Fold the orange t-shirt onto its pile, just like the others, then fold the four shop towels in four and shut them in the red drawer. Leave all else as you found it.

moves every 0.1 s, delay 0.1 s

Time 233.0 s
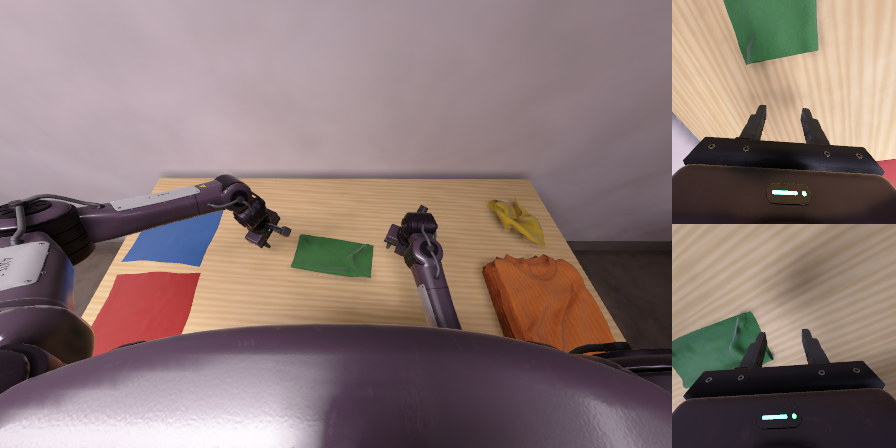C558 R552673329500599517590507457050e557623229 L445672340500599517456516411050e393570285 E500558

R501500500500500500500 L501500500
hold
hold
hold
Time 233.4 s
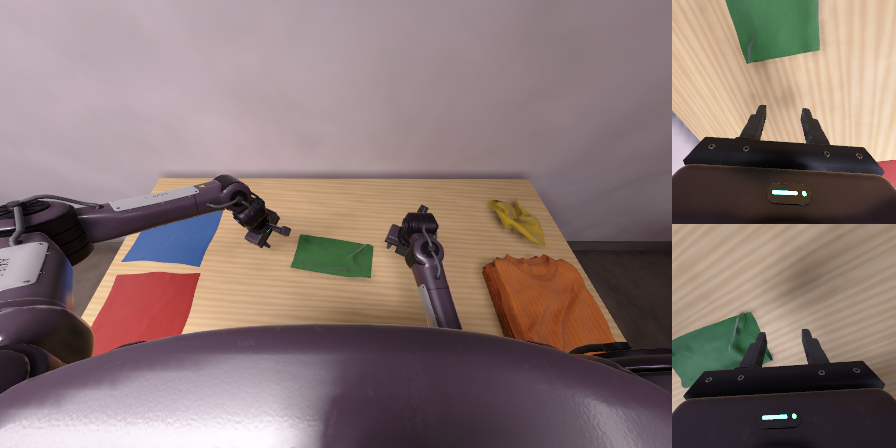C558 R552673328500599517590507458050e557623228 L445672340500598517457516411050e393570285 E500558

R500499498 L500499498
R499499498 L500499498
hold
hold
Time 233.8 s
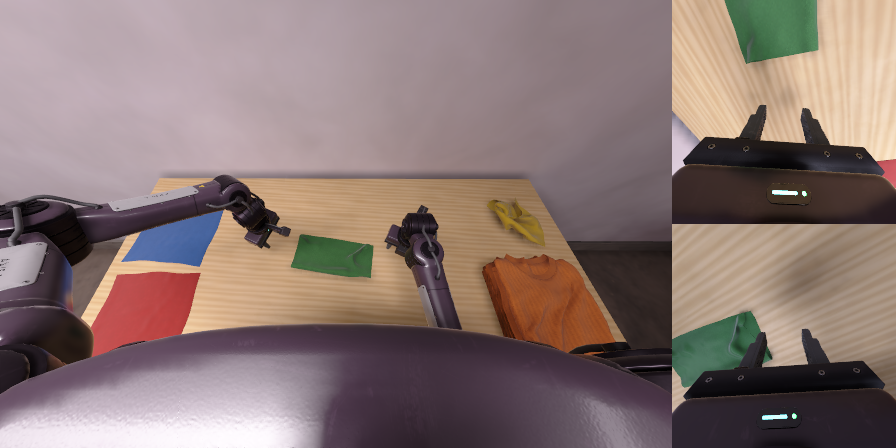C558 R552672328500599517590507458050e557623228 L444672339500598517457516411050e393570285 E500558

hold
R496492503502494498510 L500491503502493498510
R491484506504488497500 L499484509505486496500
R489481507504486496500 L498481511505483495500
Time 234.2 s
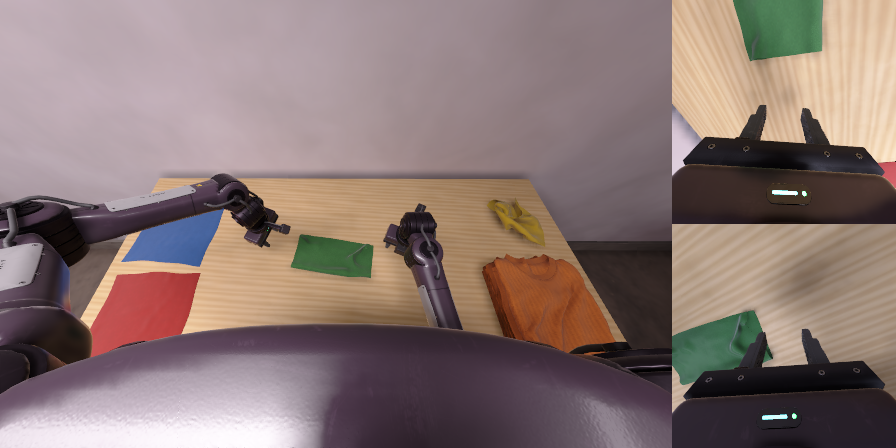C558 R550670329501598519593506463050e558623228 L444670341501598520464519408050e392570284 E500558

R489482507504486496500 L498482511505482494500
R489482508504486496500 L499482511505483494500e495494497
R490482508504487497500 L499482510505483495500
R490482508504486497500 L499481511505483495500
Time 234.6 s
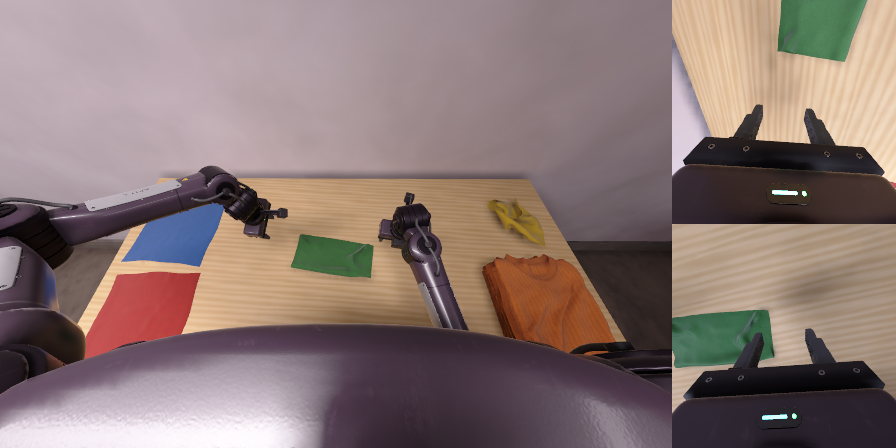C558 R545662333503597525599501484060e562623231 L443662346503596528491528404060e389567282 E500558

R489482507504486496500 L498481511505483495500
R489482507505487496500 L497481511505483495500
R489482507505486496500 L498481511506483495500
R490482507504486497500 L498482510505483495500
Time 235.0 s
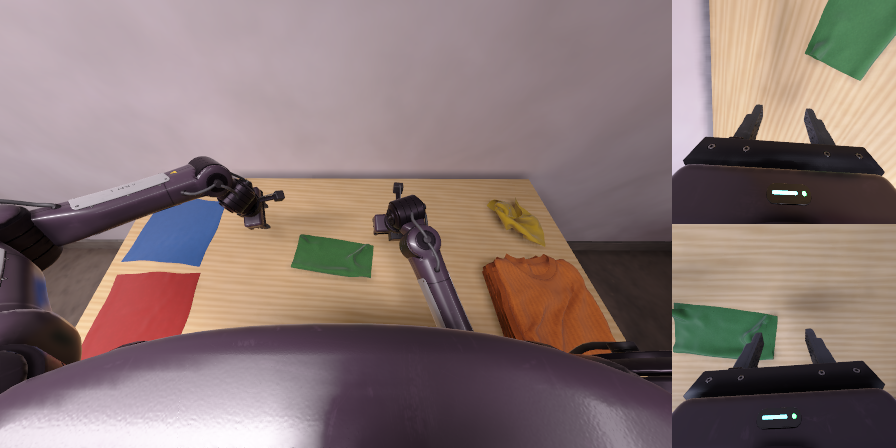C558 R540654337502595532600496505060e564623234 L442654351502593536519535408060e387566280 E500558

R489482508504486497500 L498481511505483494500
R488483508504487496500 L500482510505484493500
R487484508503487495500 L501484509505484493500
R486484509503487494500 L502485508504484492500
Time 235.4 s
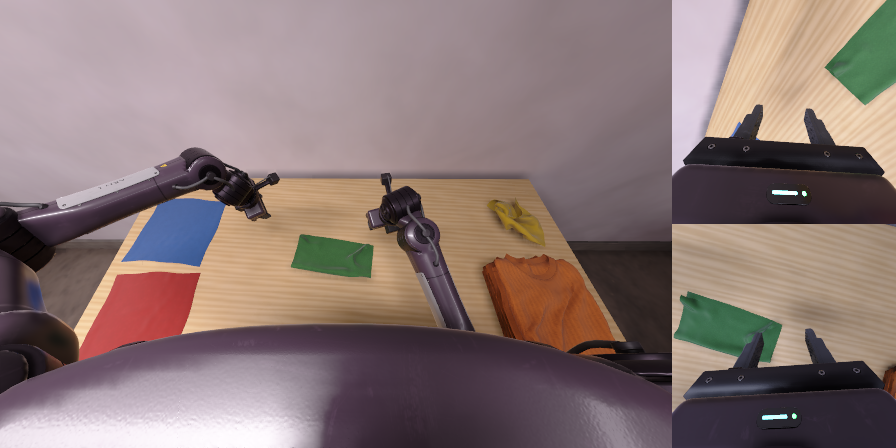C558 R535647341501593538596489525060e564623237 L442646356501590543545538419060e386565279 E500558

R485485509503486494500 L502485507504484491500
R485486509503486493500 L503485507504485491500
R485486509503487494500 L503485506504485491500
R485485509503487494500 L503485506504485491500e502497502
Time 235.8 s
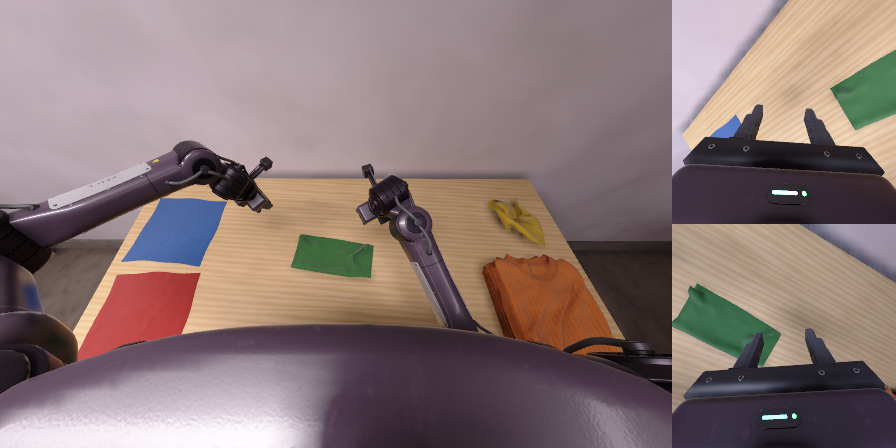C558 R528640345502591542587478544060e565622245 L442640360502587549568535435060e385565277 E500558

R484485509504486494500 L503485507504484491500
R485486509504487494500 L503485507504484491500
R485486508503487494500 L504485506504485491500
R485485509503486494500 L504485507504485491500
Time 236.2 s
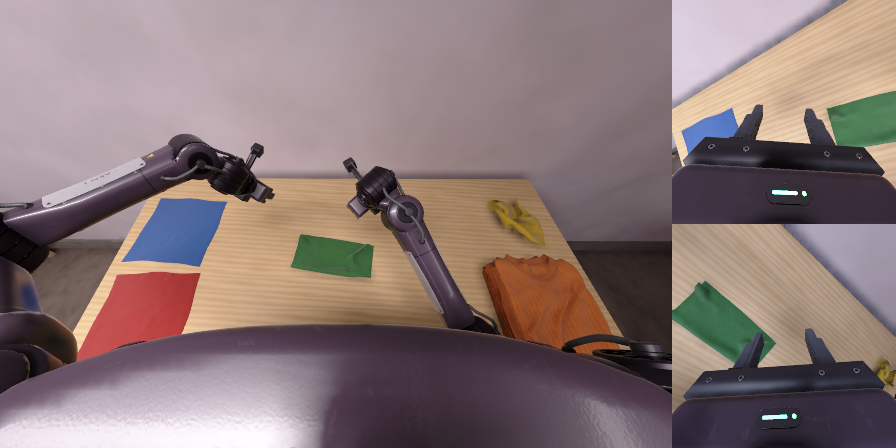C558 R521635350502588547574467559060e565620252 L443634363502584554585527455060e385565277 E500558

R486486508503487494500 L502486506503485492500
R492491504502493496500 L501491503502491495500
hold
R501499499
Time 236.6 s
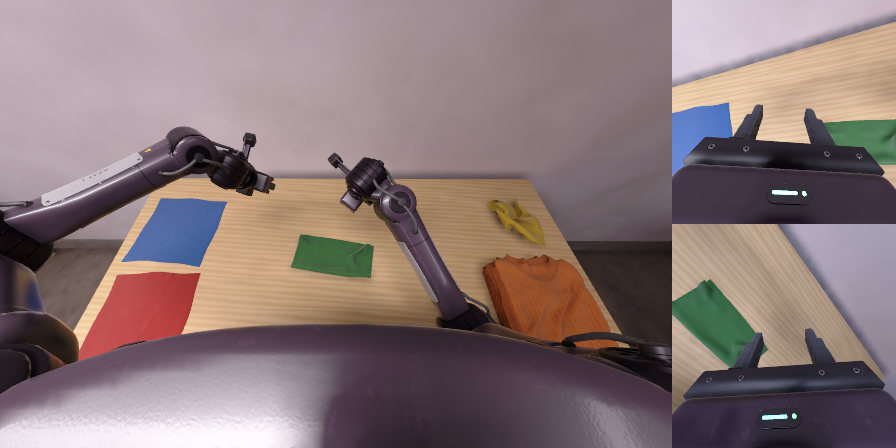C558 R516630352501587550562460568060e563619258 L444630366501582557594519472060e385565278 E500558

R501499499500500501500
hold
L501499499
hold
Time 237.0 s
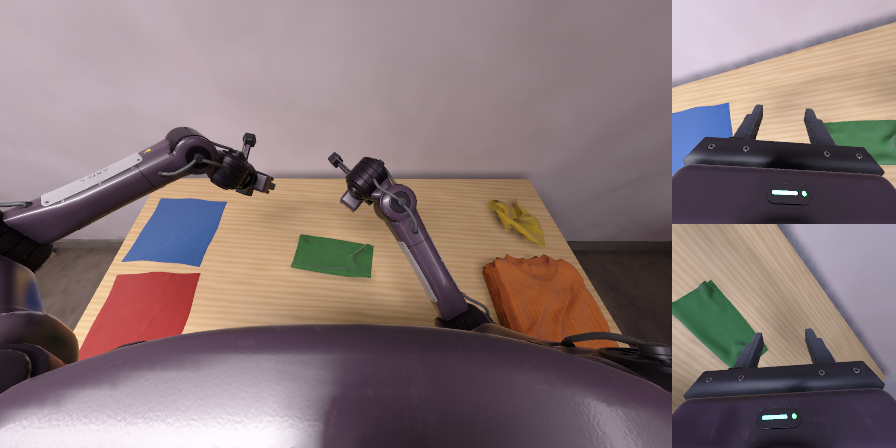C558 R516630353501587550562461568060e563619258 L444630366501582558594519471060e385565278 E500558

hold
R502500499 L502499499
hold
L502499500
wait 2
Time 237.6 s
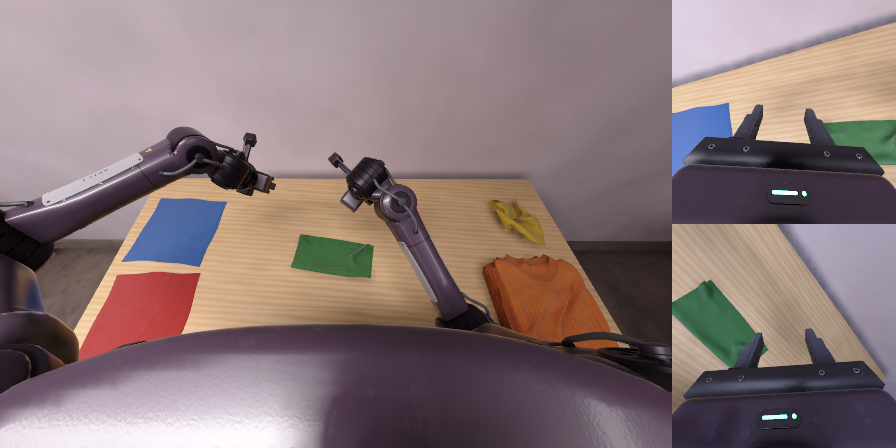C558 R516630353501587550562461568060e563619258 L444630366501582558594519471060e385565278 E500558

hold
B501498499
B503493494
B505485488
B508476481
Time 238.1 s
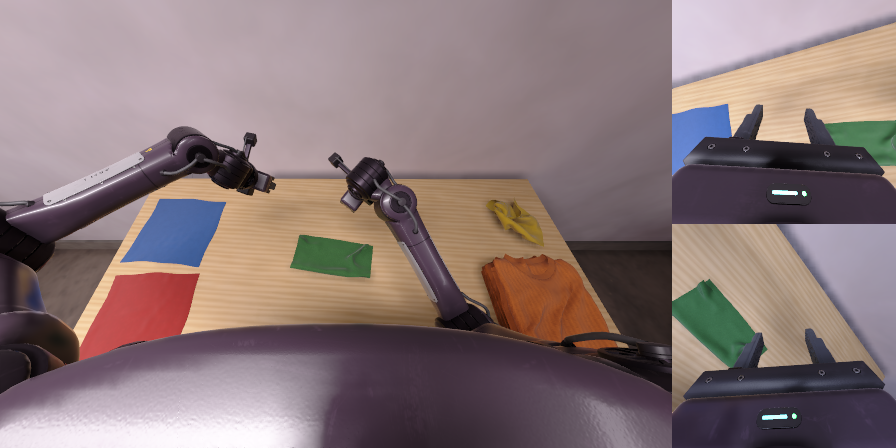C558 R516630353501587550562460568060e564619258 L445630366501582558594519471060e387566279 E500558

B510468475
B512460470
B514454465
B516449461
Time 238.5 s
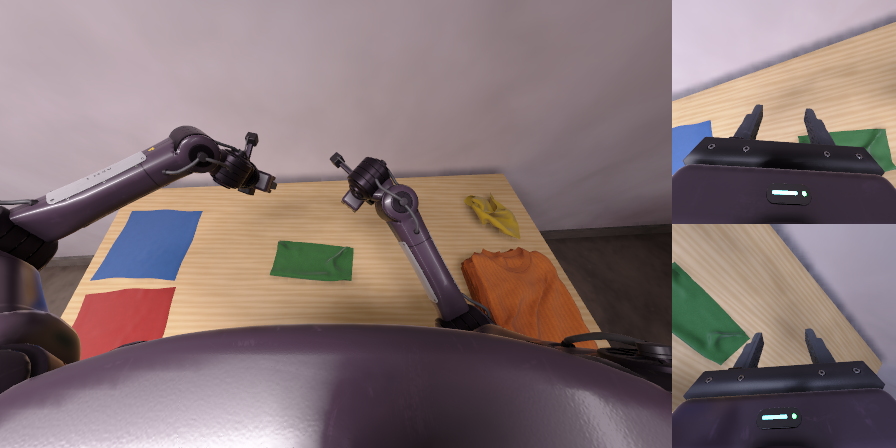C558 R517630353501587550562461568060e564619257 L445630366501582557594519471060e387566279 E500558

B517444456
R501499499 B518440453
B519436451
L502498498 B520434449
